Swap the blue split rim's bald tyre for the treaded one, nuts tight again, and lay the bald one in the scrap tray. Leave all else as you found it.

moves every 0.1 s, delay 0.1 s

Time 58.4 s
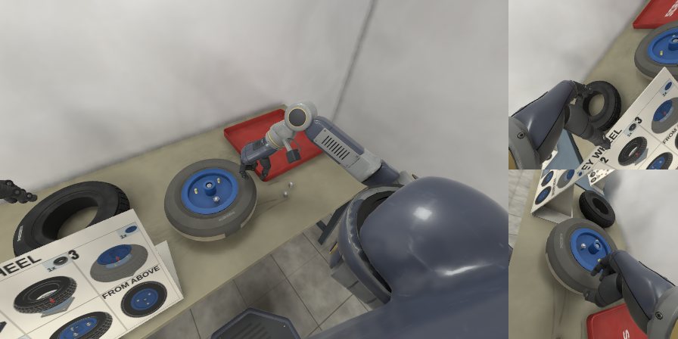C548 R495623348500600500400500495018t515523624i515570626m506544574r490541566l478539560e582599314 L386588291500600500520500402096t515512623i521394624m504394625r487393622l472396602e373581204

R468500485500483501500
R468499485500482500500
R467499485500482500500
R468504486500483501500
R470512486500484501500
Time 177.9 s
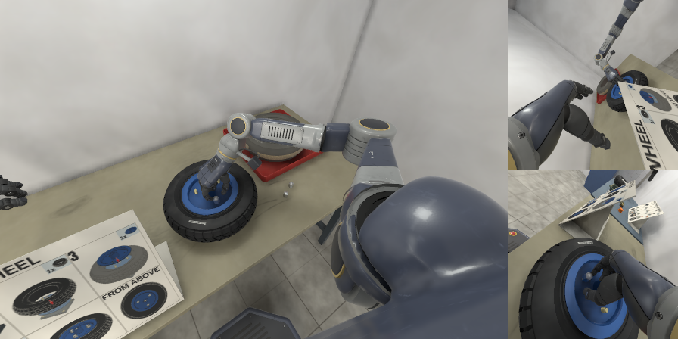C548 R468634339500600500416500445016t515526624i515571626m507544574r490540566l479539559e562578336 L384583289525586545426547452096t515512623i521395625m504394625r487393622l471395602e380601209

R503499474
R519498480
R527499495
R518499514t503504499e512500495
R499500525t501501500e491499504
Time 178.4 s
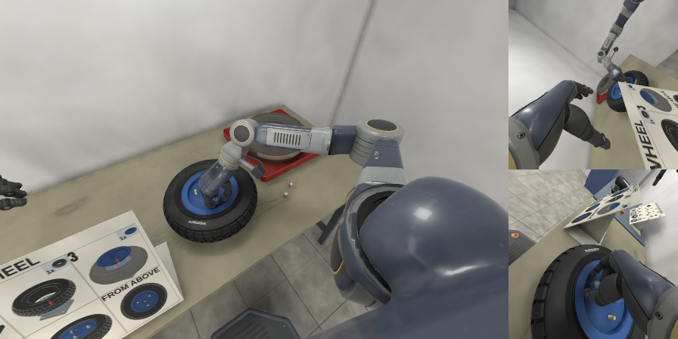C548 R471634333500600501416500446014t514527624i515568625m507544574r490540566l479539559e565578334 L384582289525586545426547452096t515512623i521395625m504394625r487393622l471395602e380601209

R483501518
R475501504
R484500485
R503499474e507497498
R519499480e518496494
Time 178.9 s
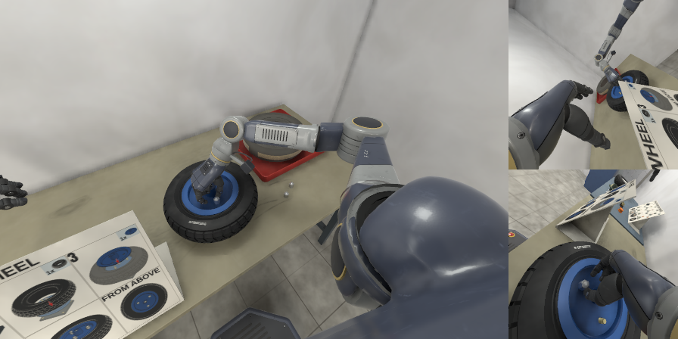C548 R464634335500600500416500446017t512524624i515568625m507544574r490540566l479539559e559578336 L385583289525586545426547452096t515512623i521395625m504394625r487393622l471395602e381601208

R526499495t506504500
R518499514
R499500525
R483501518t501498500
R475500504e477498509
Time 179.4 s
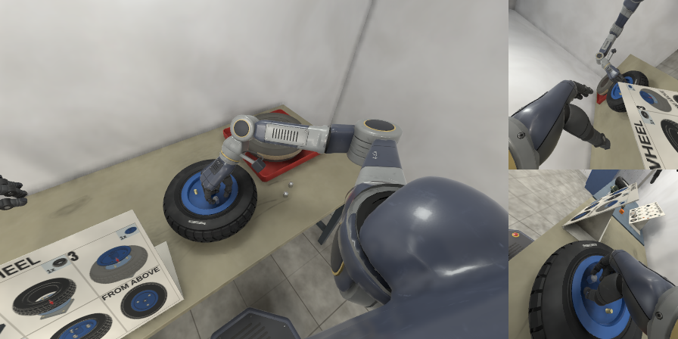C548 R469634338500600500416500445016t516527624i515572626m507544574r490540566l479539559e564578335 L384583289525586545426547452096t515512623i521395625m504394625r487393622l471395602e380601209

R484500485e488496505
R503499474e507498498
R519499480e520499493
R526499495t505504500e522501491
R517499514t503504500e511502495
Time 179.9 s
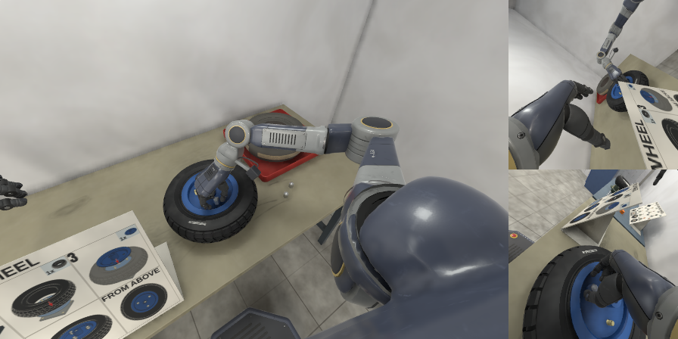C548 R468634331500600500416500446017t514524624i515568625m507544574r490540566l479539559e563577335 L385583289525586545426547452096t515512623i521395625m504394625r487393622l471395602e380601208

R499501525t501501500e492503503
R490501522e483501507
R493500516t500499500
hold
hold
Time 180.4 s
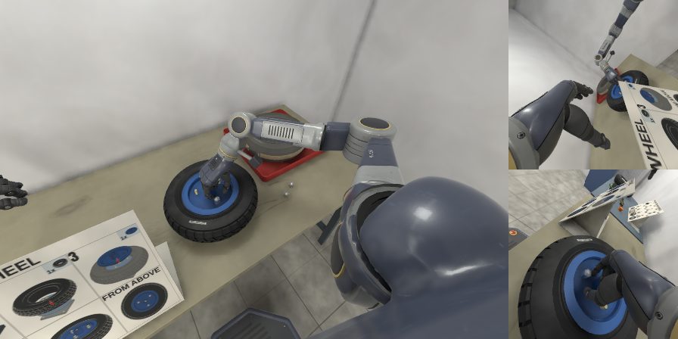C548 R469635340500600500416500446015t515526624i515568625m507544574r490540566l479539559e562577335 L384583289525586545426547452096t515512623i521395625m504394625r487393622l471395602e381601208

hold
hold
hold
R500501499
hold
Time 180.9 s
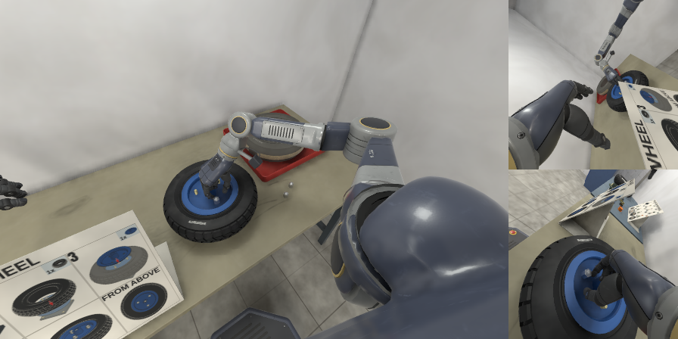C548 R468634340500600500416500446015t515526624i515568625m507544574r490540566l479539559e562577336 L384583289525586545426547452096t515512623i521395625m504394625r487393622l471395602e380601208

hold
hold
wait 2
R489499492
R480499484
R492500476
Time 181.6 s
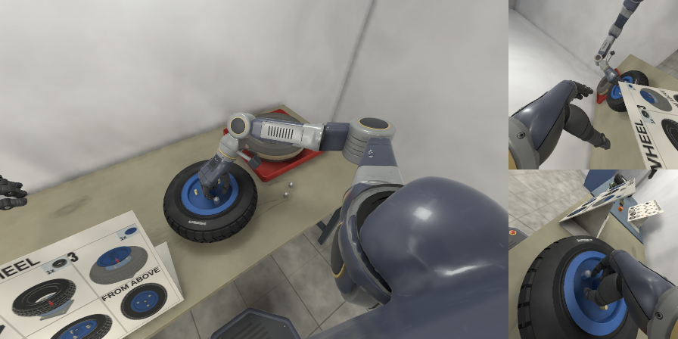C548 R466635339500600500416500446015t515526624i515568625m507544574r490540566l479539559e560577336 L384583289525586545426547452096t515512623i521395625m504394625r487393622l471395602e380601208

R511500475e513496496
R524500488t503503500
R525499505t506507500
R509499520t502503500
R491500524
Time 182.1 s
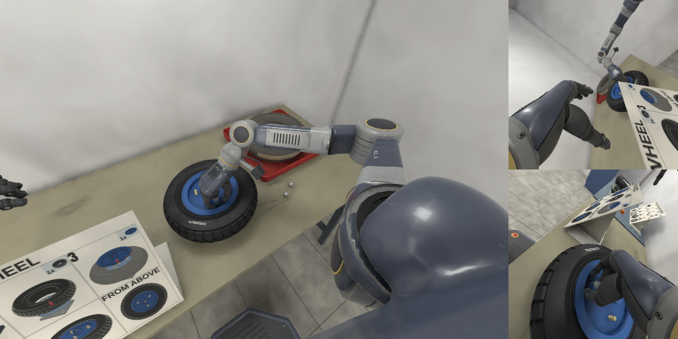C548 R470635333500600501416500446013t514527624i515567625m507544574r490540566l479539559e566577334 L384583289525586545426547452096t515512623i521395625m504394625r487393622l471395602e380601208

R478500512t500498500i499499500e478499509
R477501494e480496508
R493500478e496496502
R512499474
R524498487
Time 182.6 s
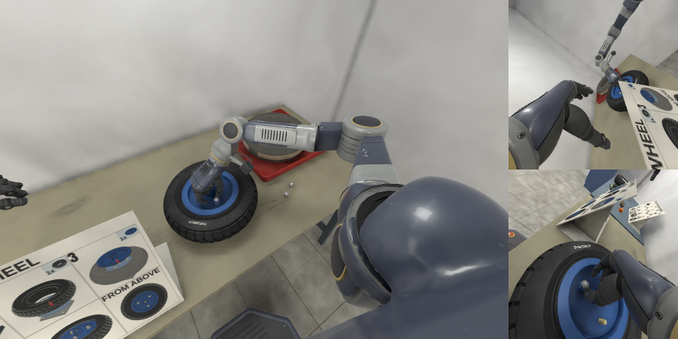C548 R464635334500600500416500446017t512524624i515568625m507544574r490540566l479539559e560577336 L385583289525586545426547452096t515512623i521395625m504394625r487393622l471395602e381601208

R524498505t506506500
R509500521t502503500
R491501524t502499500e483500507
R478501511i500499500e476497510
R477501494t499499500i500495499e480496508
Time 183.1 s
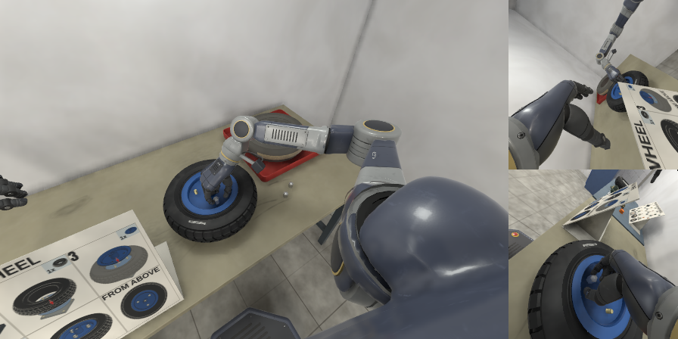C548 R470635337500600499416500445015t515527624i515571626m507544574r490540566l479539559e562578336 L384583289525586545426547452096t515512623i521395625m504394625r487393622l471395602e380601209

R493500478
R512498475i500499500
R524498487
R524499505t507506500
R509500520t502502500e502501499
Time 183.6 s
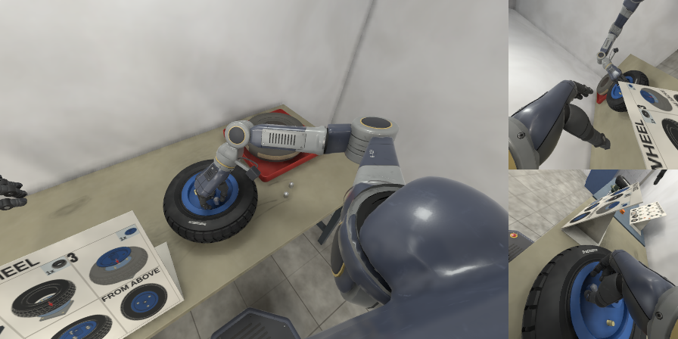C548 R467635331500600500416500445019t512522625i515568625m507544574r490540566l479539559e564577334 L385583289525586545426547452096t515512623i521395625m504394625r487393622l471395602e381601208

R491501524e484499507
R478500512e477500509
R477500494e481499507
R493500478e498498501
R512499474e515499495
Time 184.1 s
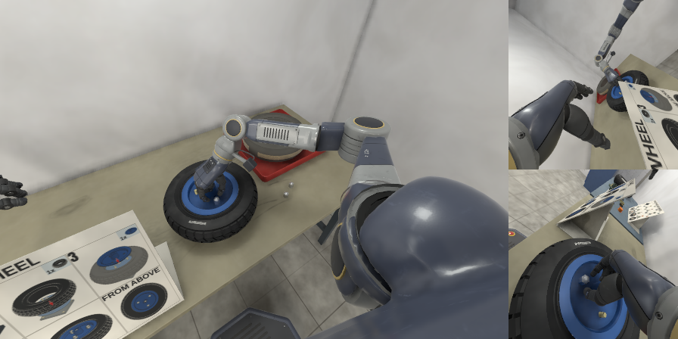C548 R465635338500600500416500446015t515526624i515568626m507544574r490540566l479539559e559577337 L384583289525586545426547452096t515512623i521395625m504394625r487393622l471395602e380601208

R524498487e521500492
R524499505t506505500e519502492
R509500520t502502500e501503499
R491501524e485502506
R478500512e477500509
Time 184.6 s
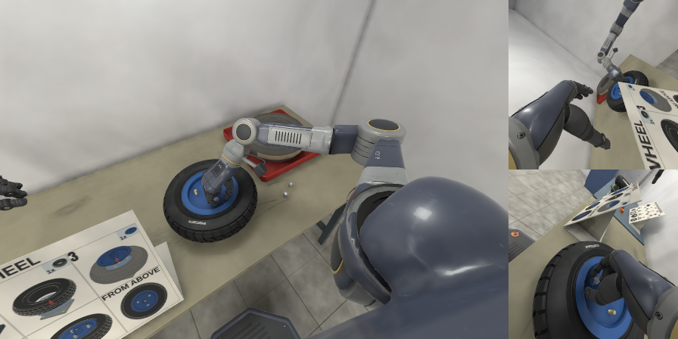C548 R471635335500600500416500446013t514528624i515568626m507544574r490540566l479539559e565577335 L384583289525586545426547452096t515512623i521395625m504394625r487393622l471395602e380601209

R477500494t500499500e479497508
R492500478
R512499474t499500500
R524499487
R524499505t506506500
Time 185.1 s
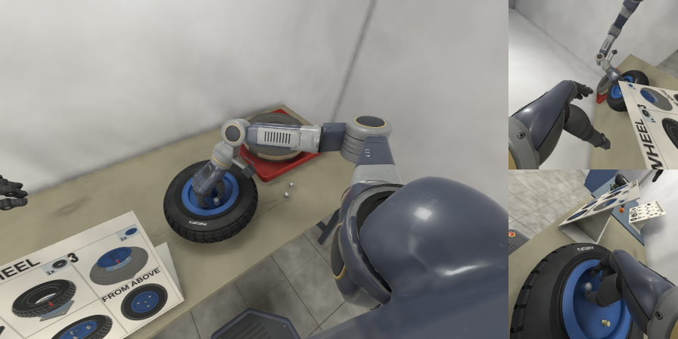C548 R465635334500600501416501446019t510522625i515568626m507544574r490540566l479539559e562577335 L385583289525586545426547452096t515512623i521395625m504394625r487393622l471395602e381601208

R509500520t502502500e503500499
R491501524t502499500e484498507
R478500512
R477500494t500499500
R493499478
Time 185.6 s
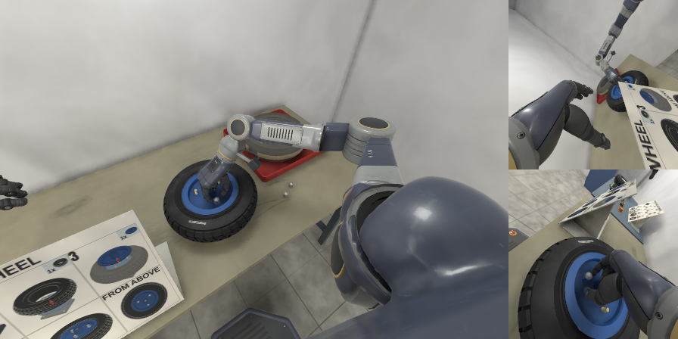C548 R466635339500600500416500445015t515526624i515569626m507544574r490540566l479539559e560577336 L384583289525586545426547452096t515512623i521395625m504394625r487393622l471395602e380601209

R512499474e513497496
R524499487e522499492
R524499505t506506499e519502492
R509500520t501502500e502502499
R493501525e485501506
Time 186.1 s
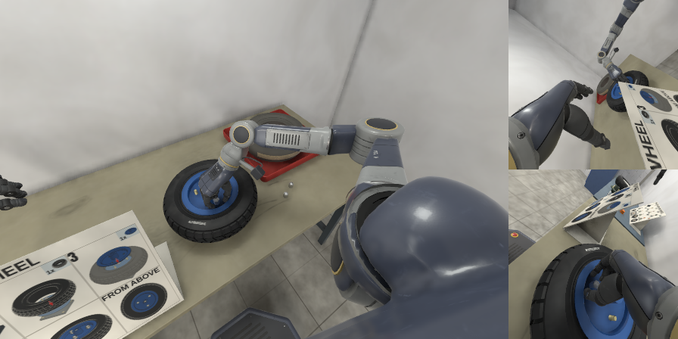C548 R470635332500600500416500446015t514525625i515567625m507544574r490540566l479539559e566577334 L385583289525586545426547452096t515512623i521395625m504394625r487393622l471395602e380601208

R490500519
hold
Ri500497499
Ri500499500
hold
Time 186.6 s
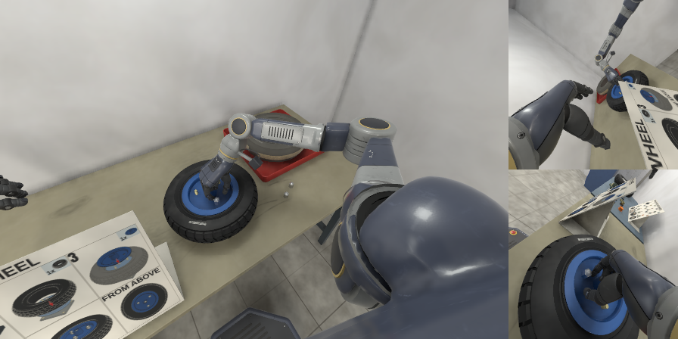C548 R469636340500600500416500446015t515526625i515568625m507544574r490540566l479539559e562577335 L385583289525586545426547452096t515512623i521395625m504394625r487393622l471395602e381601208

hold
hold
hold
R489500492
R480499484
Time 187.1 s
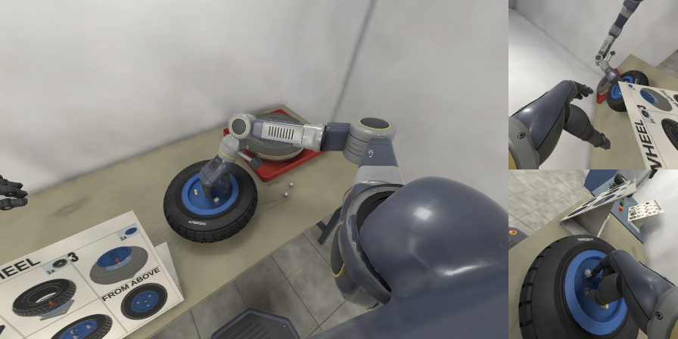C548 R468635340500600500416500446015t515526625i515568626m507544574r490540566l479539559e562577335 L384583289525586545426547452096t515512623i521395625m504394625r487393622l471395602e381601208

R492499476e496497502
R510500476e514496496
R523500488
R525499505t506506499
R510500519t502503499i500501500
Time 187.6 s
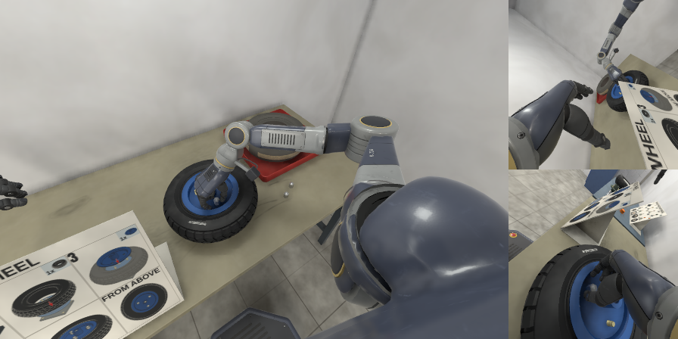C548 R467635331500600500416500446019t512521625i515567626m507544574r490540566l479539559e564576335 L385583289525586545426547452096t515512623i521395625m504394625r487393622l471395602e381601208

R492501524
R478500512e478498509
R477500495t500499500i500494499e480495508
R492500478i500498499e496496502
R511499474i500499500
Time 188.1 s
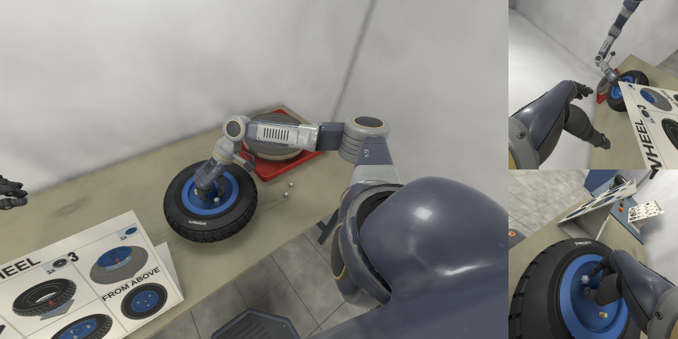C548 R464636337500600500416500446015t516527624i515569626m507544574r490540566l479539559e559577337 L384583289525586545426547452096t515512623i521395625m504394625r487393622l471395602e381601208

R524498487t502503500
R525498505t505507500
R509500520t501502500e502502499
R492501524e484499507
R484500515
